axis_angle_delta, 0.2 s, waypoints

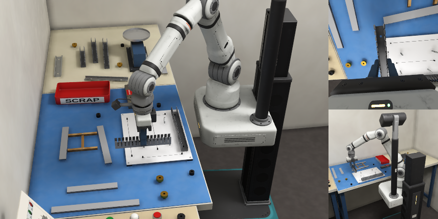R 411 403 964, 1 0 -100, 9 -100 0, 24. Base. Camera 422 1656 1959, -6 -82 -57, -100 6 0

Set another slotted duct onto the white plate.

position: -5.1 -1.7 -1.0; rotation: -0.03 0.18 0.98 2.3; gripper: 0.0
base: 0.1 0.0 0.0
